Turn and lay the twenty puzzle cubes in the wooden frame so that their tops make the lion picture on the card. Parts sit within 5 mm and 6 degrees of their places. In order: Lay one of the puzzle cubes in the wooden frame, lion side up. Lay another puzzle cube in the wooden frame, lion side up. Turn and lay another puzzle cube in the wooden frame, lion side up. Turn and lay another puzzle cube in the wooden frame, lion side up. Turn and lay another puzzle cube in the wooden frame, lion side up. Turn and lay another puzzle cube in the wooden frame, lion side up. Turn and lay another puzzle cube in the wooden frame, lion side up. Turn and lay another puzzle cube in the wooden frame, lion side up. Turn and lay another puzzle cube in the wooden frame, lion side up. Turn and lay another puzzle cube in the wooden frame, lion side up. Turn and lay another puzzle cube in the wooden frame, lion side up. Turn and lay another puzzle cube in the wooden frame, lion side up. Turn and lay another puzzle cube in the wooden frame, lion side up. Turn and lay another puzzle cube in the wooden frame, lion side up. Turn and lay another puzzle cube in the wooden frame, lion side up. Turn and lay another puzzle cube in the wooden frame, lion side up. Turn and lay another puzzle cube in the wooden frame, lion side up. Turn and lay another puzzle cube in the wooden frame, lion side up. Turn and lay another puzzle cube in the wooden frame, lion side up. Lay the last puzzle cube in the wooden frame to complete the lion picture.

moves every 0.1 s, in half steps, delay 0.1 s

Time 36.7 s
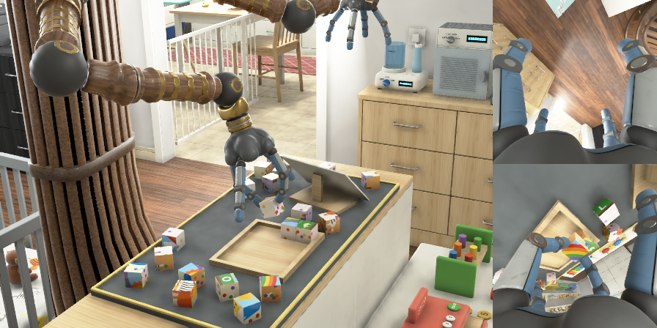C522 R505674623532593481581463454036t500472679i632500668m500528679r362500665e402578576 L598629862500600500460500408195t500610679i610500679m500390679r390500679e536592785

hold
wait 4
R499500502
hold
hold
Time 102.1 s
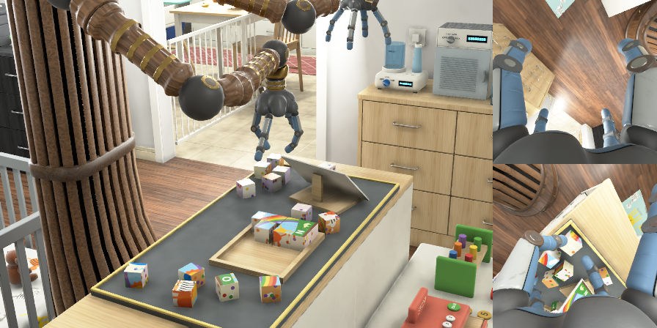C522 R517681732500600500590500457048t500467679i646500657m499534679r356500659e466614641 L598629862500600500460500408195t500610679i610500679m500390679r390500679e536593784

hold
hold
hold
hold
hold
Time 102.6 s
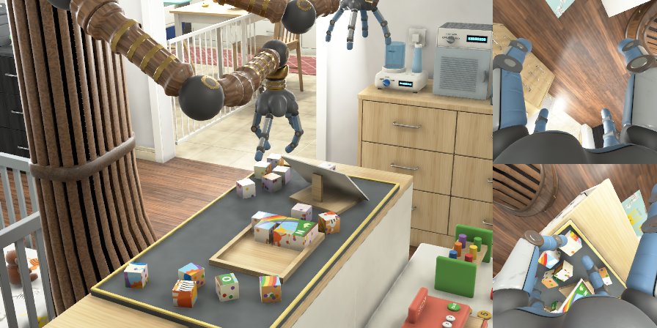C522 R517681732501600500590499457048t500467679i646500657m499534679r356500659e466614641 L598629862500600500460500408195t500610679i610500679m500390679r390500679e536593785

R495504498
R493510497499498502500
R493518497
R496522498500500500500
R496524498
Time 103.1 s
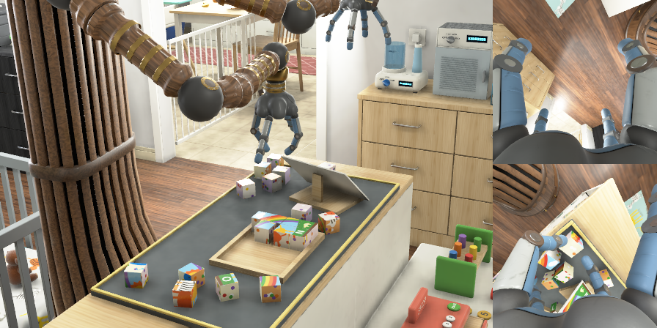C522 R516683732500600500591500458048t500467679i646500657m499534679r356500659e465615641 L598629862500600500460500408195t500610679i610500679m500390679r390500679e536593785

R496522498t500503500m501496500r498500498
R496514498t500509500m501490500
R498504499t500502500m500497499
Rt500504498i496500504m500493497r500500499
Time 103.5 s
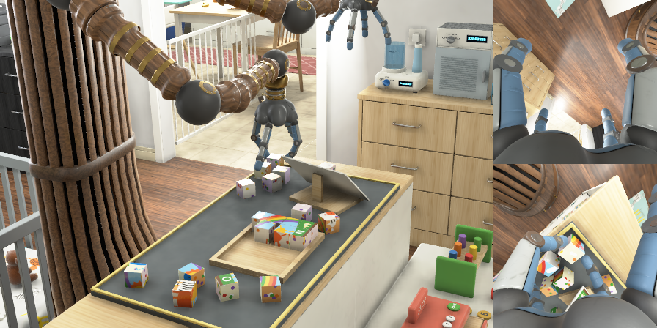C522 R516688731500600500590500457041t500470679i646500657m500531680r357500660e464617641 L598629862500600500460500408195t500610679i610500679m500390679r390500679e536593785

Rt500503498i493500506r502500502
Rt500506498i492500506m500494498r503500502
Rt500505499i495500504r501500501
R498496499i494500504r501500500
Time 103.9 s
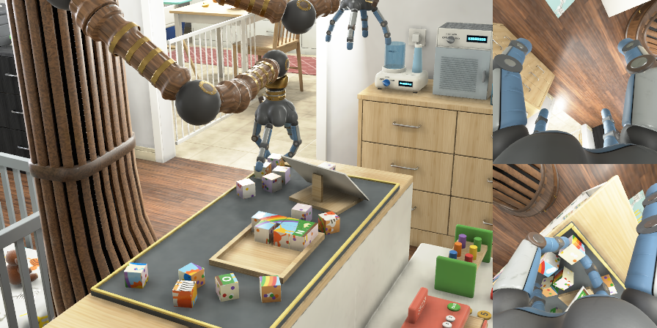C522 R516688731500600500590500457037t500472679i640500663m500528679r361500664e464617641 L598629862500600500460500408195t500610679i610500679m500390679r390500679e536593785

R498482499i494500504r499500499e510488498
R495462496e512482492
R489442480500494500500i497500502r504500503e506476476
R483432460500484500500e499470458
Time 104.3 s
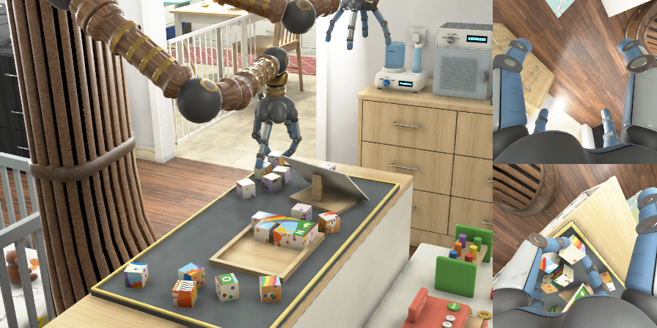C522 R516684731500600500590500457036t500473679i633500667m500528679r362500664e465615640 L598629862500600500460500408195t500610679i610500679m500390679r390500679e536593785

R472438426500472500500e483468431
R461454397499462502500e464466409
R457474382499458502500e447468399
R456492379499456502500e437468401
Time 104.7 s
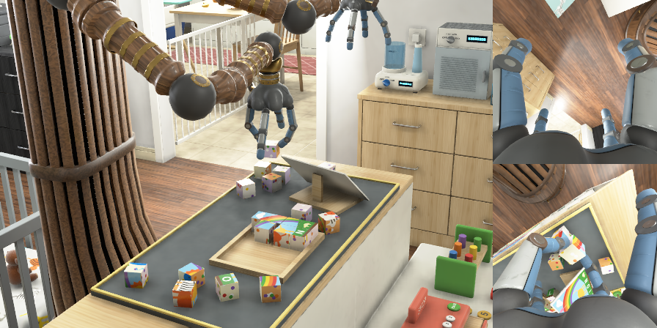C522 R510671713501600500598499480036t500473679i632500668m500528679r366500668e457607619 L598629862500600500460500408195t500610679i610500679m500390679r390500679e536593785

R454500378498454504500e431464405
R456500379497454503500e427460410
R456500379497456501500e422456415
R455500381499456502500e416450418
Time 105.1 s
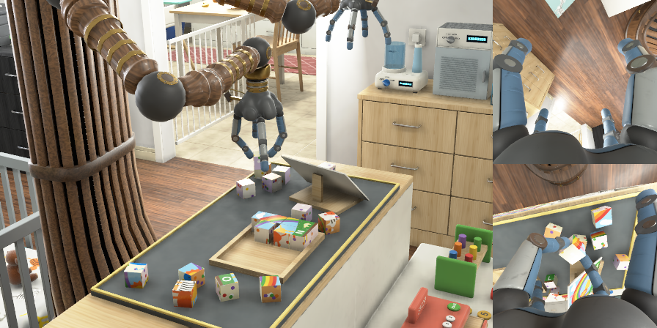C522 R500671687501600499599499515036t500473679i632500668m500528679r366500668e439599598 L598629862500600500460500408195t500610679i610500679m500390679r390500679e536593785

R456500379499456502500e413446426
R456500379499456502500e411446434
R455500381497456501500e409444439
R455500381497456501500e407442447
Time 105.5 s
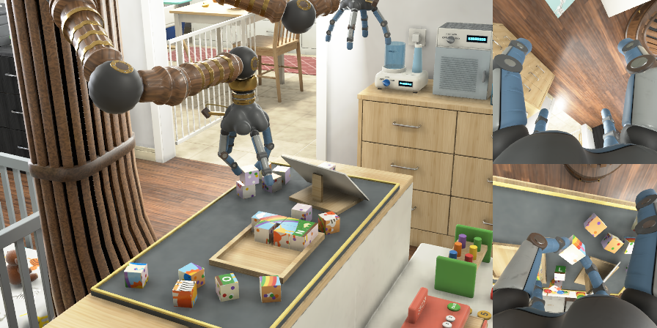C522 R491671661501600499588499547036t500473679i632500668m500528679r366500668e418587583 L598629862500600500460500408195t500610679i610500679m500390679r390500679e536593785

R455512381499456502500e408444456
R457528382500456500500
R458546384500456500500
R459558392498460499500
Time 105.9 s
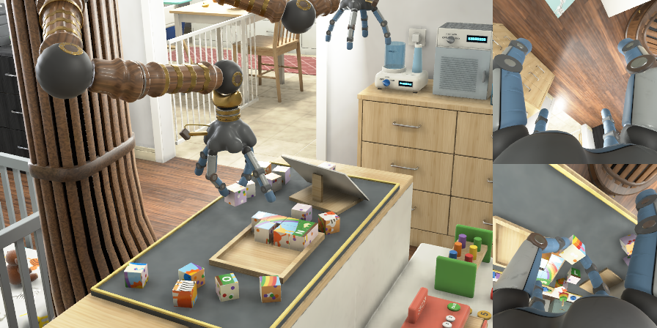C522 R482676635502600499567499574036t500473679i632500668m500528679r366500668e397577575 L598629862500600500460500408195t500610679i610500679m500390679r390500679e536592785

R470552416498470499500
R481536445498480499500
R500518471498490499500e504496500
R514504484e522496501
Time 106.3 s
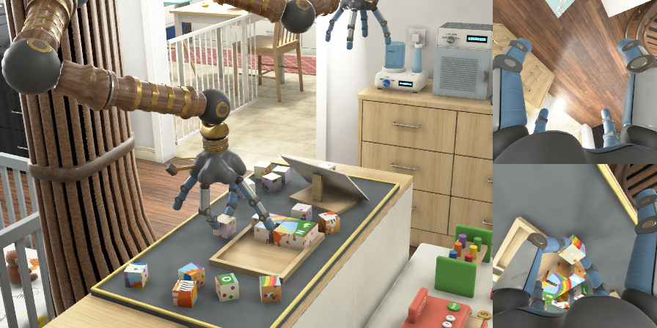C522 R476686619502600500550499587036t500473679i632500668m500528679r366500668e389575574 L597629862500600500460500408195t500610679i610500679m500390679r390500679e536592785

R523490488
R526482486
R529484484
R530490483
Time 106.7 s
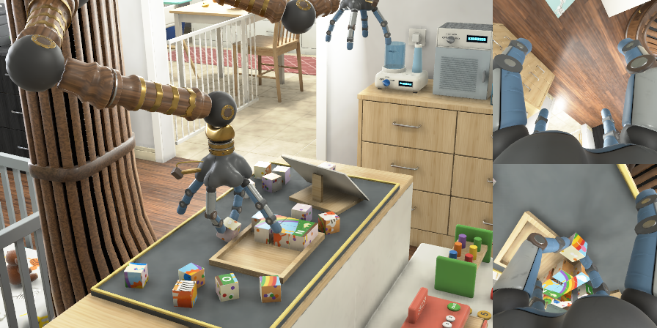C522 R482684615502600499550500587036t500473679i632500668m500528679r366500668e393574574 L598629862500600500460500408195t500610679i610500679m500390679r390500679e536593785

R530500483
R527508484
R518508490
R506506496
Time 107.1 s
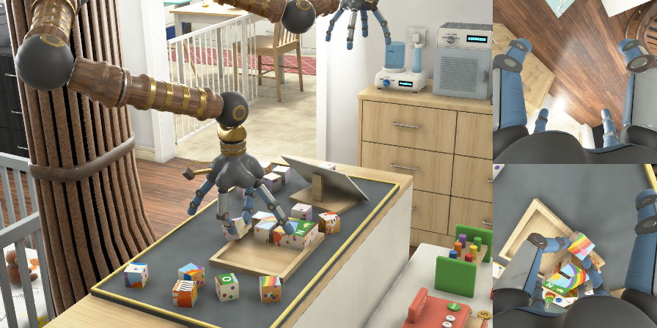C522 R488685612502600499550500587036t500473679i632500668m500528679r366500668e397575575 L598629862500600500460500408195t500610679i610500679m500390679r390500679e536593785

R501506498
R497508501500500500500t500503499m501496499
R497506501t500501500m500499500
Rt500499500m500501500
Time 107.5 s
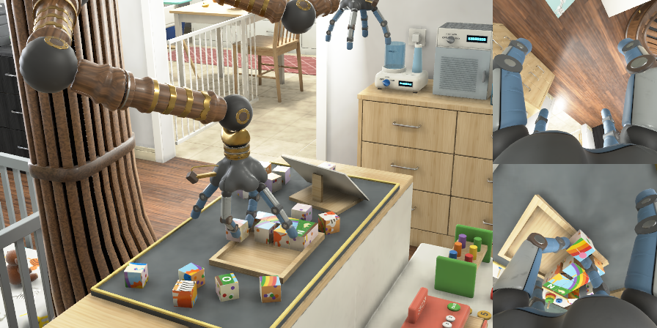C522 R489686611502600499550500587036t500473679i632500668m500529679r366500668e398576575 L598629862500600500460500408195t500610679i610500679m500390679r390500679e536593785

Rt500498500
Rt500498500m500502500
Rt500497500m500503500
Rt500496500m500504500
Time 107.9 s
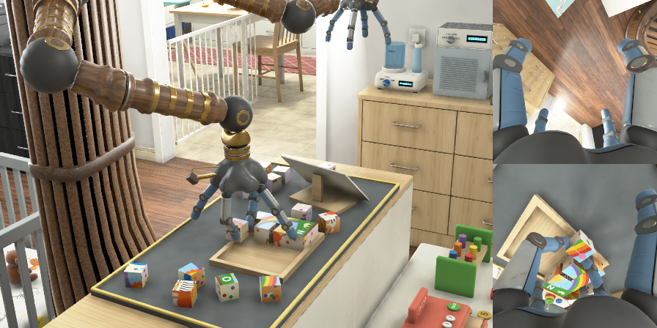C522 R489687611502600499550500587040t500470679i632500668m500530679r366500668e398576575 L598629862500600500460500408195t500610679i610500679m500390679r390500679e536593785

Ri506500496r495500496
Ri510500493r491500493
Ri511500492r490500492
R497498501i508500494r492500494
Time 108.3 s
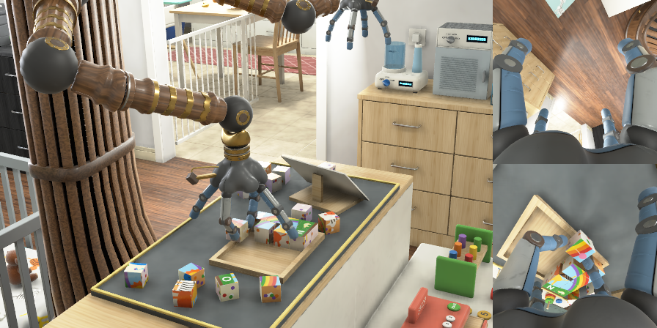C522 R489687611502600499550500587047t500467679i639500663m500534679r361500663e398576575 L598629862500600500460500408195t500610679i610500679m500390679r390500679e536593785

R494494504i505500496
R489490506r498500498
R486488507501500503500i501500499r499500499
R486488507t500504500m500496500
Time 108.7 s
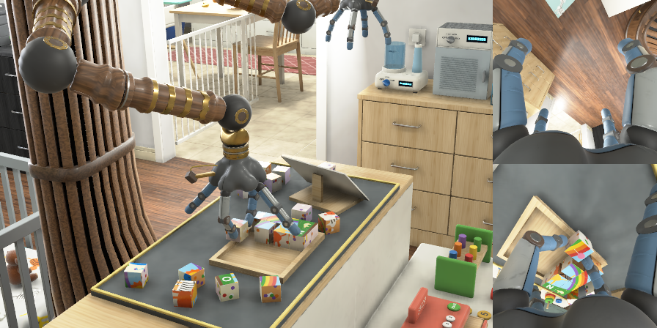C522 R487685612502600499550500587047t500467679i645500658m500534679r357500660e397575575 L598629862500600500460500408195t500610679i610500679m500390679r390500679e536593785

R489492504t500509500m500490500
R495496502t500503499m500496499
R497498501t500504498i499500501m500493497r501500500
Rt500503498i497500502r503500502
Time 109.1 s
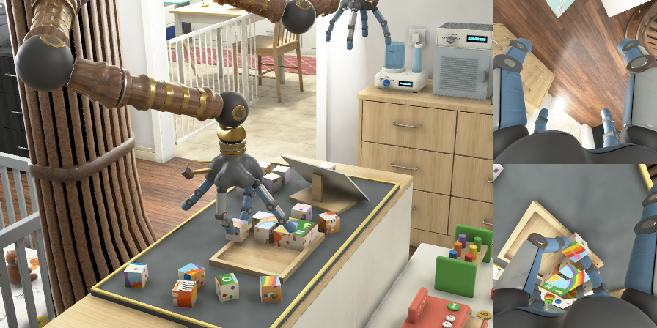C522 R486684613501600500550500587038t500471679i644500660m500529680r356500660e396574575 L598629862500600500460500408195t500610679i610500679m500390679r390500679e536593785

Rt500506498i496500503m500494498r503500503
Ri496500503r501500501
R497494501t500505499i494500505
R497476501i493500505m500493498e508480497
